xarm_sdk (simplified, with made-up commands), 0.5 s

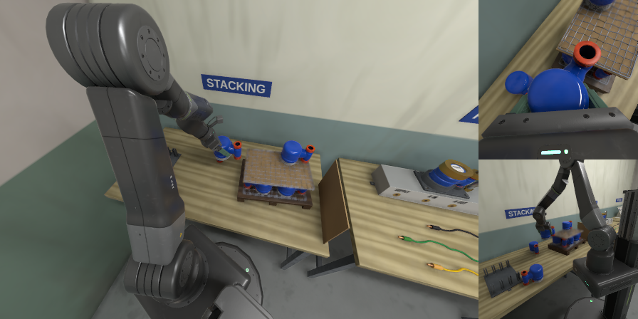R 264 -454 208, -27 -47 -84, -87 49 1, 87. Base. Head -53 49. Camera -122 -65 751, 39 -52 -76, -80 -60 0
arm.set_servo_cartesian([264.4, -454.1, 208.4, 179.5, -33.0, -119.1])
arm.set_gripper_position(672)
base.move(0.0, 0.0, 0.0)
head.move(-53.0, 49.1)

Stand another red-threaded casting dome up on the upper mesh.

arm.set_servo_cartesian([172.8, -526.9, 239.3, 180.1, -33.6, -113.5])
arm.set_gripper_position(595)
base.move(-0.1, 0.1, 0.0)
